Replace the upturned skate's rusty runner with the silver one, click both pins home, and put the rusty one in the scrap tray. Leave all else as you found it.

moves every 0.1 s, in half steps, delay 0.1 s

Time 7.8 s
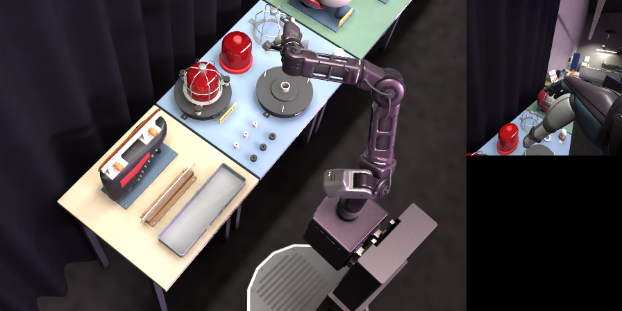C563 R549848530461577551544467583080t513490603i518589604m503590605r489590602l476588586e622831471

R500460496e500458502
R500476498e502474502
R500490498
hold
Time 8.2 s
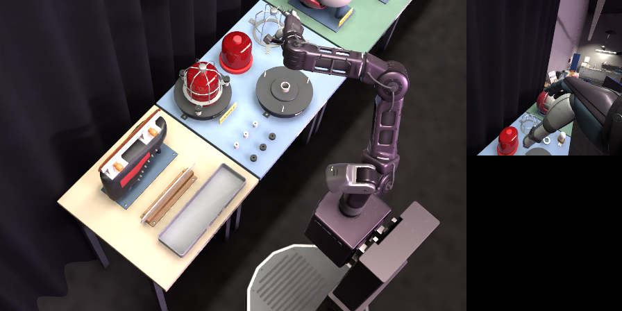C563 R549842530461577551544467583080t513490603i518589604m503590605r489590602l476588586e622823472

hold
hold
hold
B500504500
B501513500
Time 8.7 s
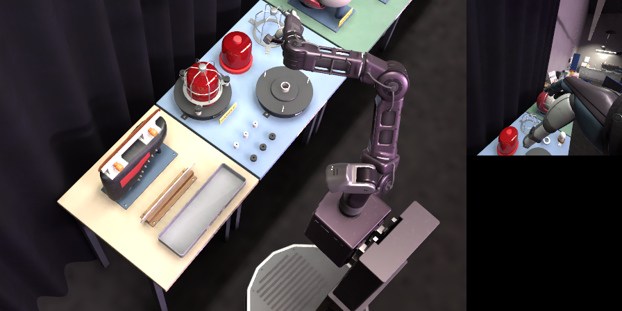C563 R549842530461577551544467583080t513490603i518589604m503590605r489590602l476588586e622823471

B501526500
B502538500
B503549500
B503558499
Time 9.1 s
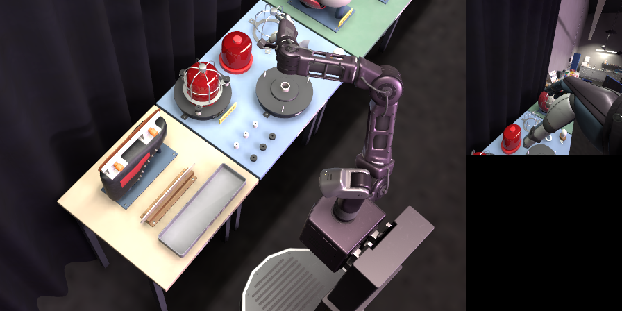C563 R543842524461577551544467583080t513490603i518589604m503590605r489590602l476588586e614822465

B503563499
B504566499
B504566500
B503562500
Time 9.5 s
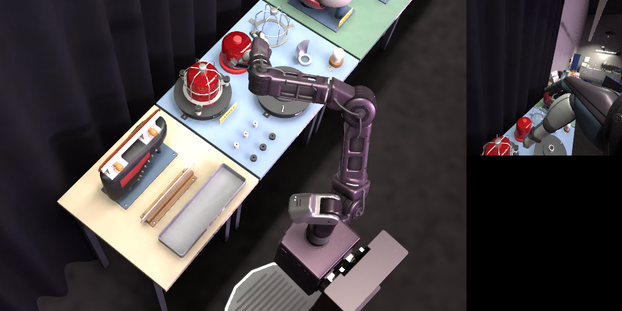C563 R523842507461577551544466583080t513490603i518589604m503590605r489590602l476588586e595823448

B503556500
B503549499
B502538499
B501527500
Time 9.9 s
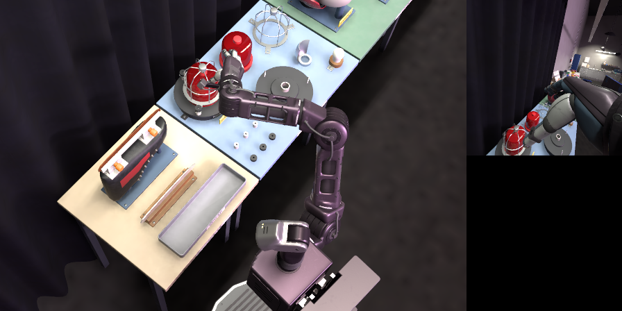C563 R504842491462577552544466583080t513490603i518589604m503590605r489590602l476588586e577823433

B500513500
hold
hold
hold
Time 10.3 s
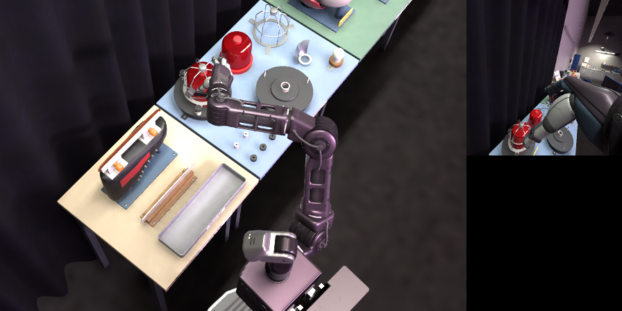C563 R499842486462577552545466583080t513490603i518589604m503590605r489590602l476588586e572823428

hold
hold
E496501
E478506
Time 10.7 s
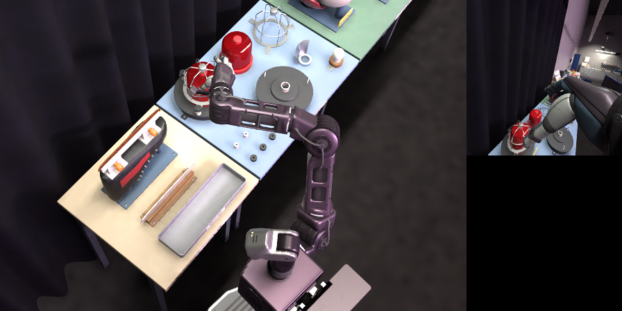C563 R500842486462577552545467583080t513490603i518589604m503590605r489590602l476588586e572823428

E447515
E412525
E383533
E367537
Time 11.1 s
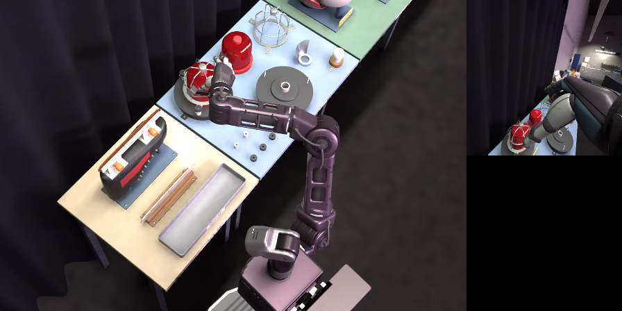C563 R500842486462577551545467583080t513490603i518589604m503590605r489590602l476588586e572823428

E368537
E385532
E417523
hold
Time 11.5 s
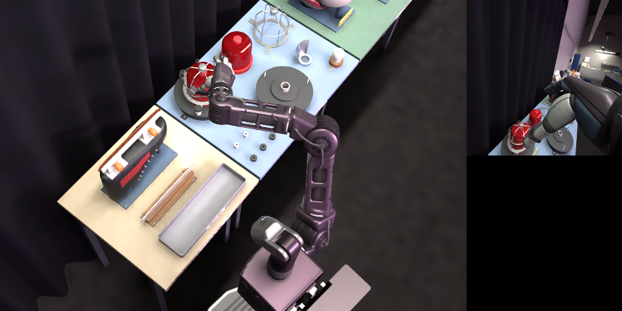C563 R500842486462577551545467583080t513490603i518589604m503590605r489590602l476588586e572823428

hold
hold
hold
hold
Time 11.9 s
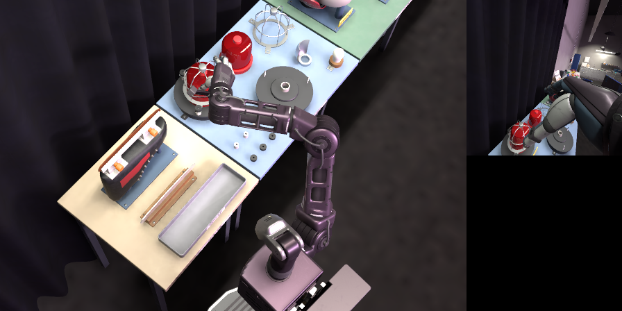C563 R500842486462577552545467583080t513490603i518589604m503590605r489590602l476588586e572823428

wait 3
Ri499500500m500490501r500495501l500499500
Ri497500500m500463490r500472498l501485506
Ri496500500m501451469r501448478l504459500
Ri496500500m502464462r502454460l506448478
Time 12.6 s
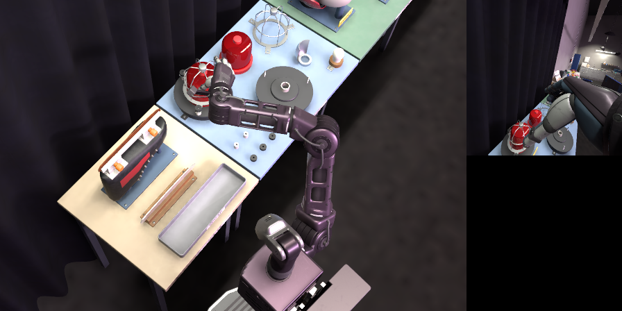C563 R500842486462577552545467583079t513490603i517589604m503574605r489580603l477583588e572823428

Rm501484472r500476459l504464462
Rm501496488r501495476
Rm500498494r500499494l500500485
Rm500500496r501500498l501500496
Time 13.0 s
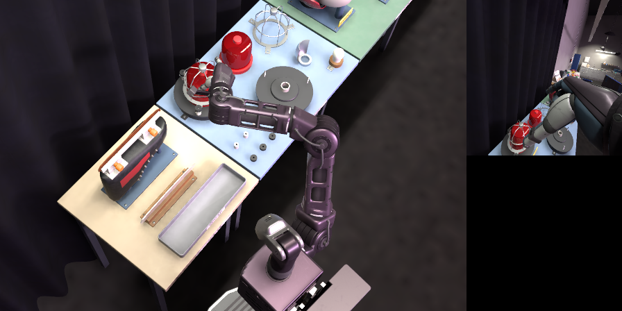C563 R500842486462577552545467583060t513490603i513589604m505537566r491534558l482532555e572823428

Rr500500498
R492500497503496499500l501500498
R481500500506490494500r500500498
R467500500511480490500
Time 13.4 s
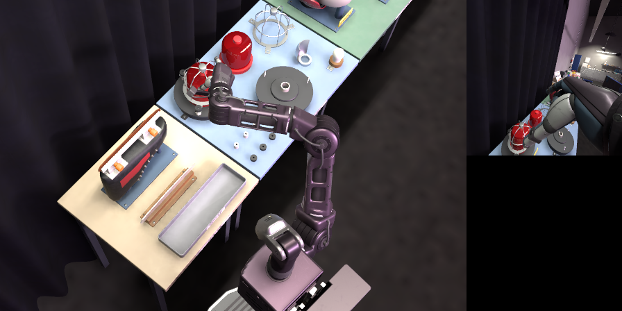C563 R499842486461576552543465583061t513489603i513589604m505537563r491534556l482532552e572823428

R452500498518472487500l500500499e490510515
R435502494522462484500l500500499e489516521
R422502488529454481500e484518525
R409504479534446477500e483520527
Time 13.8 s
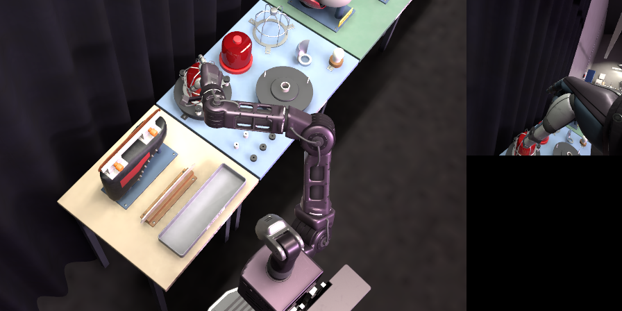C563 R489842486458574552521452585061t513489603i513589604m505537563r492534556l482533551e570824430

R400508467542438472500e481524530
R392514450548430469500e478530534
R388518433557424467500e478534538
R390524415561420468500e477538540
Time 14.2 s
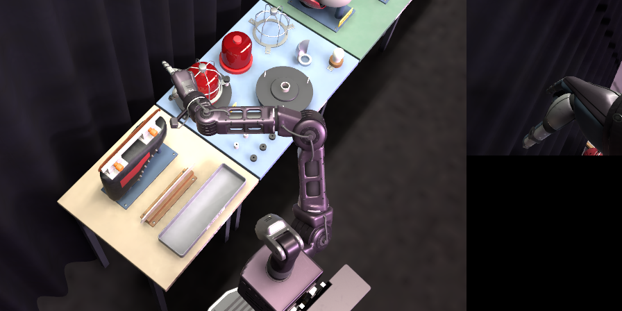C563 R468844479449568553475429566061t513489603i513589604m505537563r492534555l482533550e565829436

R398532396569416466500e477544540
R411542379577412469500e479550541
R428552364585410471500e477554543
R446560354590410475500e477558543
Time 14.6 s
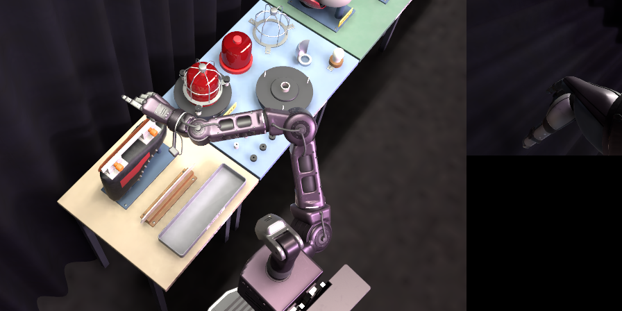C563 R451849462436558551439422512061t513489603i513589604m505537563r492534555l482533550e560837443

R466570352596410481500e479562541
R488578359600410486500
R509588371604414493500
R526592386605418499500
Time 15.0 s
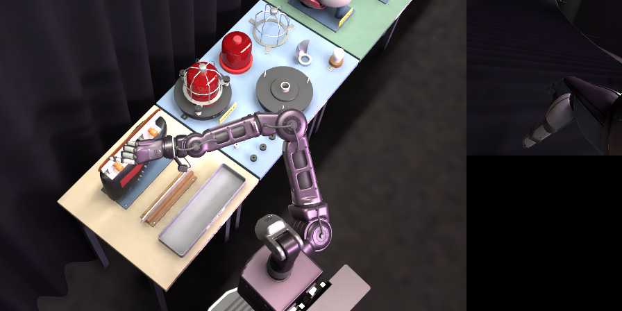C563 R443864430413537534452458423061t513489603i513589604m505537563r492534555l482533550e556847450

R537598405605422503500
R543600425607424507500e489570528
R544600450604430512500e492574528
R541598477603438514500e492574523
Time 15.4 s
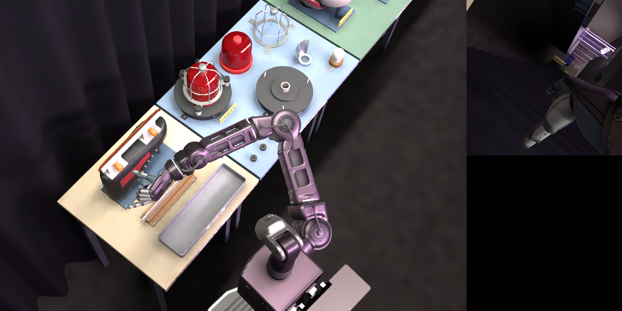C563 R450882412402519505500524403061t513489603i513589604m505537563r492534555l482533550e553860456

R537592495600446514500e495566518
R530582509593454514500e499558513
R524572522587460513500e498558511
R518562535582466512500e503552509
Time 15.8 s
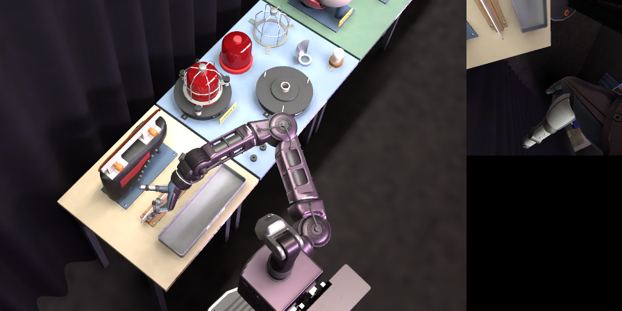C563 R457900412403514479524579444061t513489603i513589604m505537563r492534555l482533550e552873460

R514552545576474511500e505548508
R511542545568482508500e504542505
R508532543561486506500e501538503
R507524540553490503500e505530503
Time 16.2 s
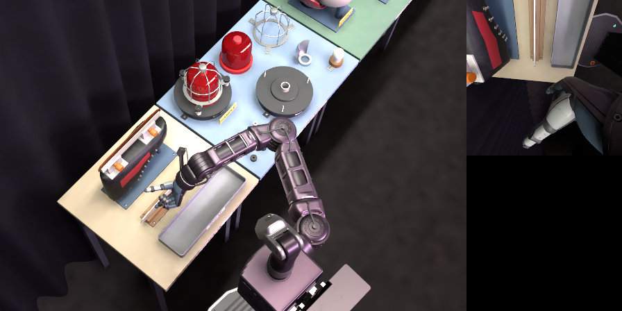C563 R460910420406520471523597494061t513489603i513589604m505537563r492534555l482533550e553883462

R505516537543494504500e503526502
R504512531534496503500e503520502
R502506523525498502500
R501504513516500501500
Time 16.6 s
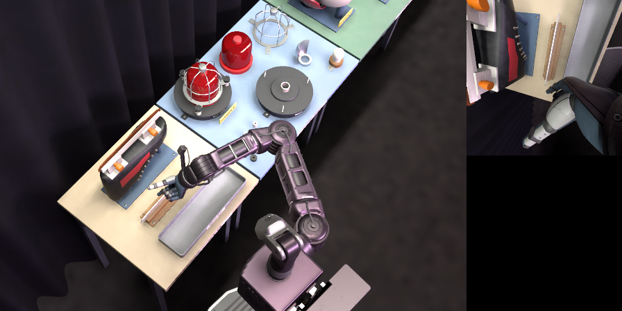C563 R461914428407526473521595523061t513489603i513589604m505537563r492534555l482533550e554889462

hold
R500500500
hold
hold
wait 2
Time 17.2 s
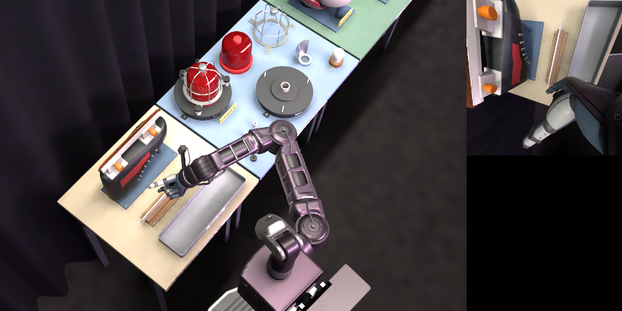C563 R461914430407527475520594527061t513489603i513589604m505537563r492534555l482533550e554889462

hold
R500498496
R502498494
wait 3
R481510511t500506501i500490501
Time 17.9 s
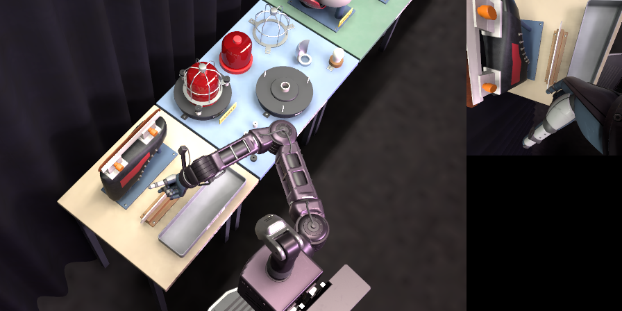C563 R461914429407527475520594527061t513489603i513589604m505537563r492534555l482533550e554889462

R462520526501500498500t500512501i500484501e480524494
R447526538t500514501i500485501e472524492
R444524540t500512500i500487500
R450516534t500512500i500487500
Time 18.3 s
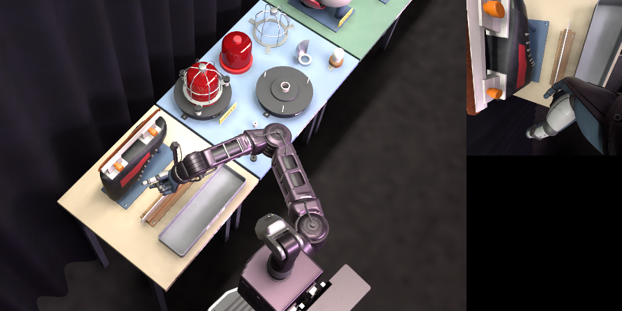C563 R453918435407528475521594527040t513502605i513572605m505537563r492534555l482533550e551892461

R462506526t500513500i500495500
R480498513i500495500
Rt501512498i502486497m500500499r500500499l500500499
Rt500501500i500497500m501500500r500501500
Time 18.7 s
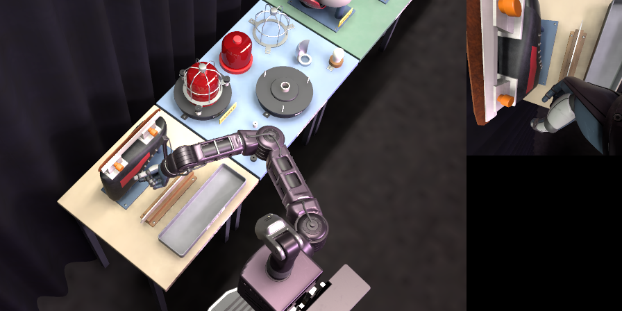C563 R447919440407528475521594527021t513516605i513563605m505537563r492534555l482533550e546893459

Rt501513497i501487497m500500499r500500499
Rt499498500i499506501m500500501r500500501
Rt499497501l500500501
hold
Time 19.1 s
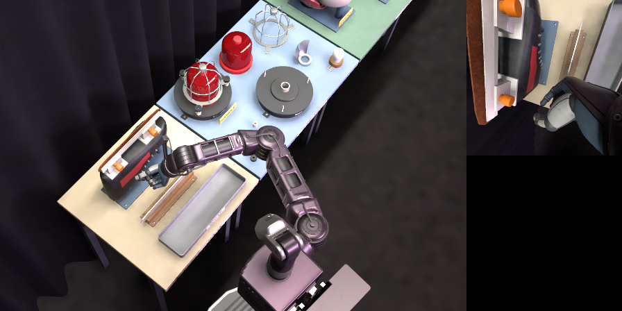C563 R447919440407528475521594527011t513522603i513556604m505537562r492534555l482533550e546893459

Rt500497501
hold
hold
R483500508
R465500518
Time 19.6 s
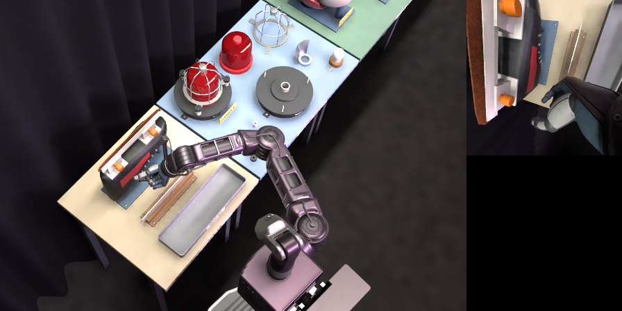C563 R447919440407528475521594527019t513517605i513562605m505537563r492534556l482533550e546893459

R452500526
R451500525
R456500524502502501500
R463498524
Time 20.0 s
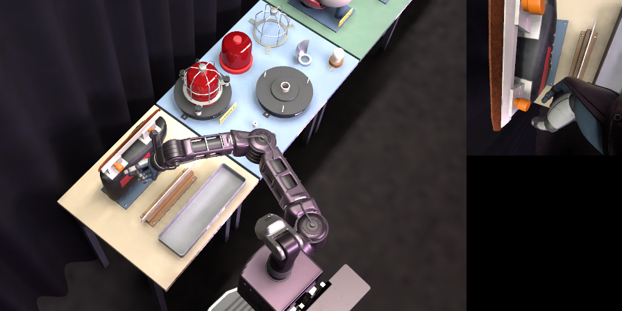C563 R438919445407528475521594527019t513517605i513562605m505537563r492534556l482533550e539893456

R469498523
R474498519
R482500510
hold
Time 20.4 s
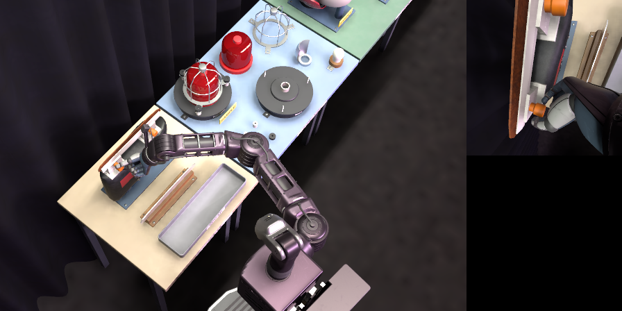C563 R432919450407528475521594528019t513517605i513562605m505537563r492534556l482533550e534893453

R499498497
hold
hold
Rt500507500i500496500
hold
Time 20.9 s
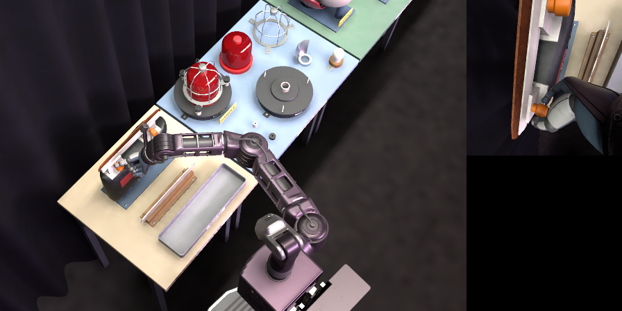C563 R431919450407528476521594528019t513517605i513562605m505537563r492534556l482533550e533893453

Rt500506499i500496500
Rt500503500i500496500
Rt500500499i500496500
Rt500499500i500496500
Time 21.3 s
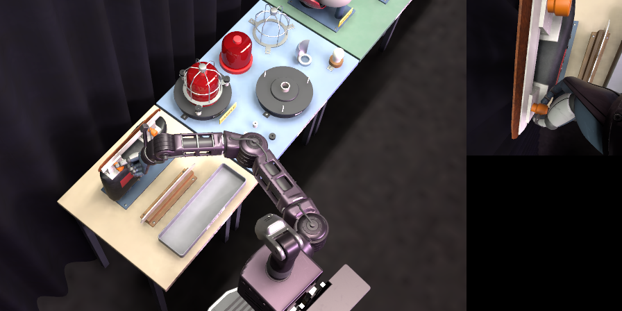C563 R431919450407528476521594528011t513523605i513557605m505537563r492534556l482533550e533893453

Ri500496500
Rt500507499i500495499m500500499r500500499l500500499
Rt502519494i503484494m500500497r500500498l501500498
Rt503529488i505474487r500500497
Rt504531486i505472485m500500497l501500498
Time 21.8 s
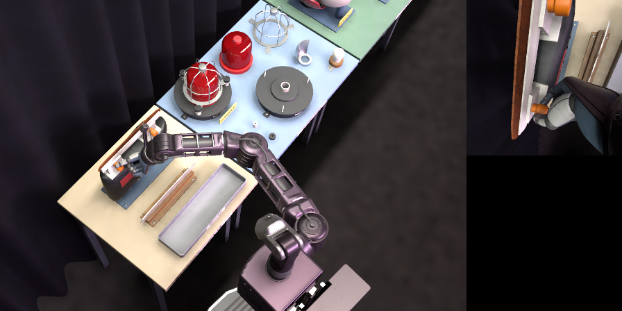C563 R431919450407528476521594528008t513524604i514553605m505537561r492534554l482533549e533893453

Ri505472485m500500497r500500498l501500498
R507498493i505472486r500500498
R516498486m500500497r500500498l500500498
R527500477r500500498l500500498
R540498467
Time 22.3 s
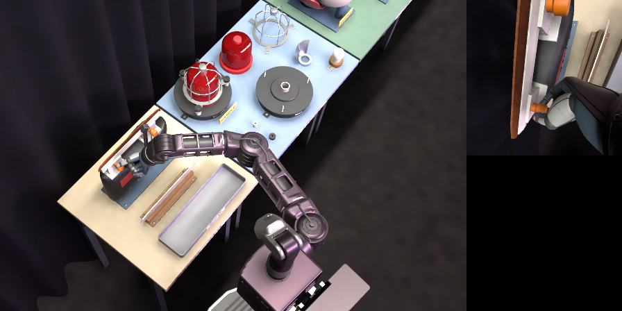C563 R432919450407528476521594528007t514525604i514553605m505537557r492534552l483533547e534893453

R559500464503496499500t501530486m500500498r500500498l500500498
R578502471508492498500
R584510495517486496500
R585518523525482495500t504530486i505471485m500501498r500501498l500501499
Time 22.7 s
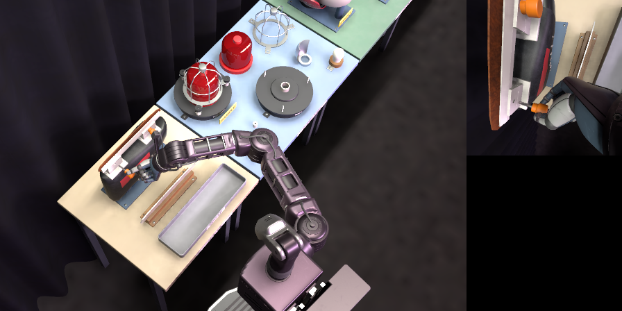C563 R442919444408528475520593530007t512525604i513553605m505537555r492533549l482533544e543893458

R581526547530478493500
R573530564532476494500
R564534570532474494500
R561536572532474494500
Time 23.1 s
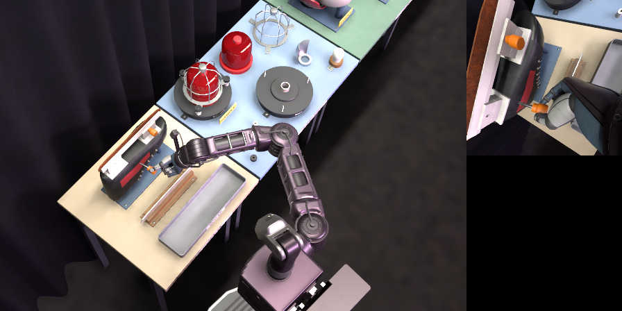C563 R459924452413537468518585550007t512525604i513553605m505538553r492534548l482534543e558894463

R556536572533476493500r499501499l500501500e558500506
R552536571533476493500e550500504
R546538570533476493500e539504502
R541544569532476494500e533512500
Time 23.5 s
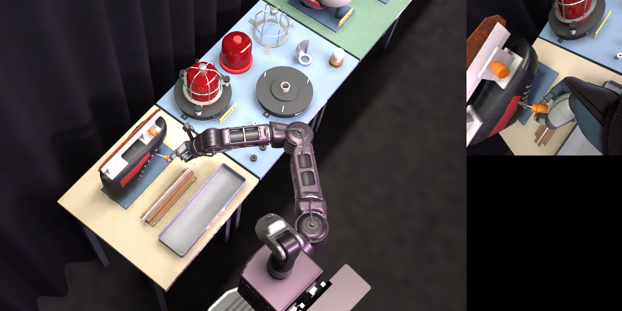C563 R470932466420548463511571570007t512525604i513553605m505538553r491535547l482534543e570894464

R535544568532476494500e524514499
R530546564532476494500e517510499
R526548564533476493500e511514498
R520548561532476494500e504518498
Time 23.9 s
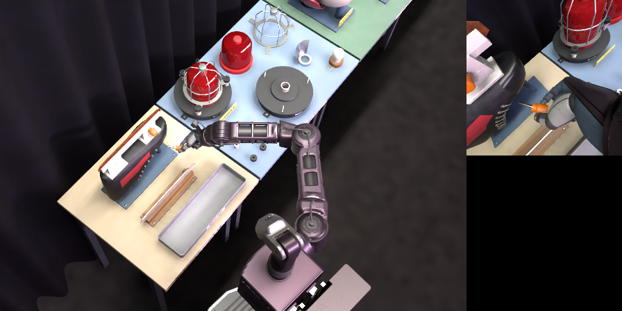C563 R478941480429559462500554584007t512525604i513553605m505538553r491535547l482535543e575896464

R519550562532476494500e499520497
R519552562534476496500e497518498
R518550561534478496500t505530486r500501500
R519550560535478494500
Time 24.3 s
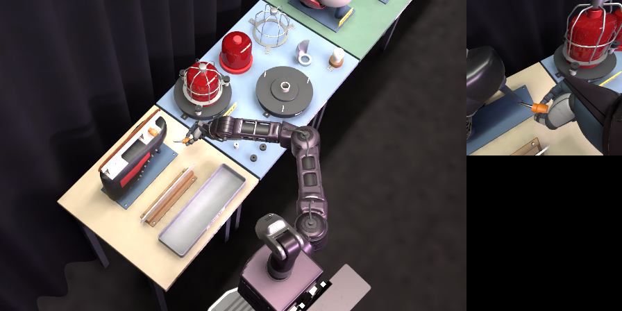C563 R482952493437570465487534593007t512525604i513553605m505538553r491535547l482535543e575900464

R518554557532478494500
R515560550528480494500
R511564538521484497500
R506560520
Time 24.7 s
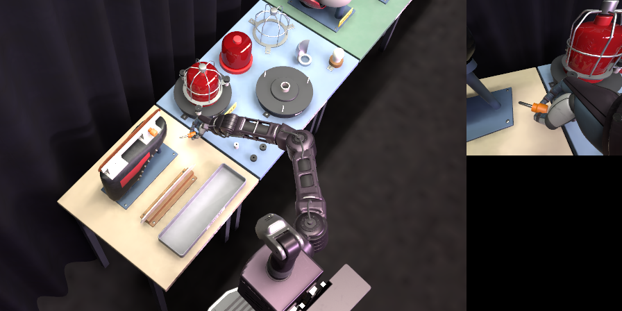C563 R486963505445579472473515595007t513525604i513553605m505538553r491536547l482535543e572905463

R503552507506498499500
R499538497
R499522497
hold
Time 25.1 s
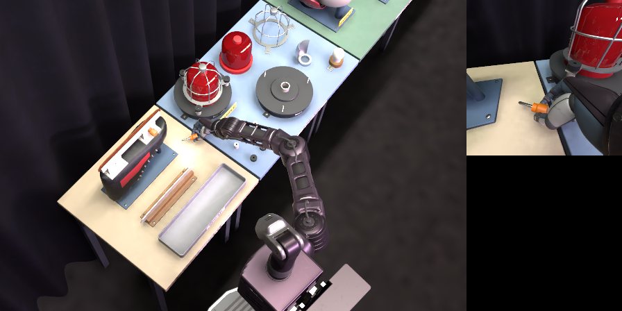C563 R487974508447581474470510595007t513525604i513553605m505538553r491536547l482535543e568911461

hold
R499498497
hold
Rt504523491i504478491
Rt501508498i501492498
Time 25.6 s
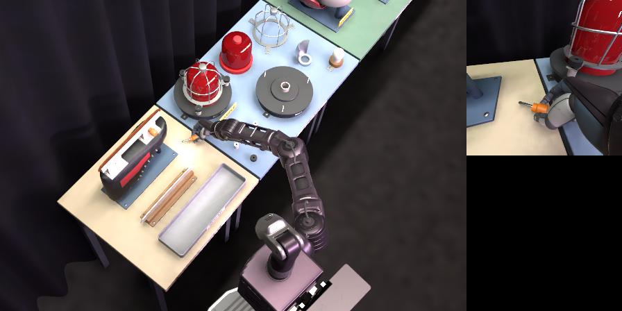C563 R487976508447581474470510595007t513525604i513553605m505538553r491536547l482535543e567912460

Rt500499500i501501500
Rt499497500i501503500
Rt499495500i500504500
Rt499492500i500507500m500499504r500500501l500500501
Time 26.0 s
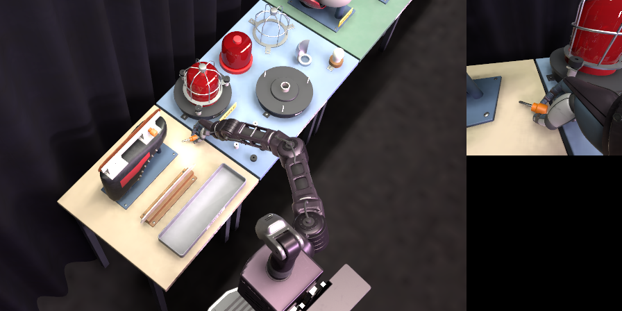C563 R487976508447581474470510595011t513523604i513556605m505538553r491536547l482535543e567912460

Rt500494500i500505500m500500505r500498505l500499504
Rt500497500m500500505r500499504
R499494497m500500505l500499502
R500474496t500501500i499500500m500499504r500499503l500500501
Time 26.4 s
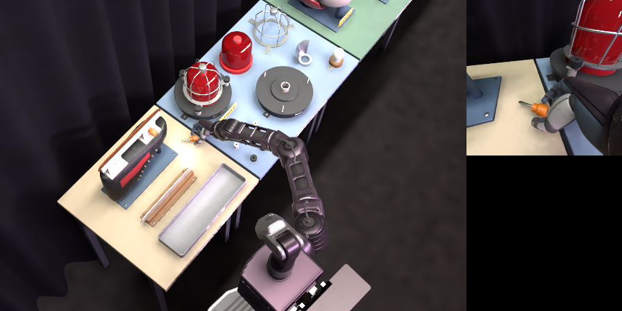C563 R487976508447581474470510595020t512516604i513562605m505537558r491534551l481534546e567912460

R502452494497502501500m500499503l501500501
R501438484489510502500r500499503
R497436472478518505500m500500501l500500501
R495440463471524505500l500500501
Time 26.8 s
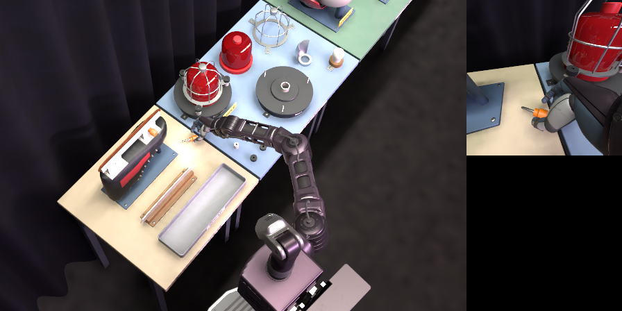C563 R487968507446580474472513595019t513517604i512562605m505536562r491533554l482534548e570908462

R494444461468526506500l500500501
R495448459468526506500
R494450461468526506500l501500501
R496448462467526507500
